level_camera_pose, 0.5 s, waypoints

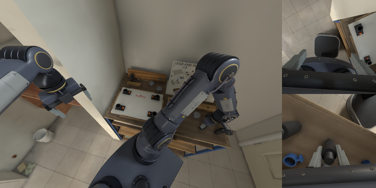R 447 661 229, 0 100 0, -96 0 -27, 32. L -285 360 214, 0 100 0, 69 0 73, 110. Base. Head -46 52. Camera 726, 0 79 61, 100 0 0
R612665307500600500404500473032 L429590304500600500569500573110 B500500500 E500500

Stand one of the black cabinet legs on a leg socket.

R597658316500600500401500484024 L429590303500600500569500573110
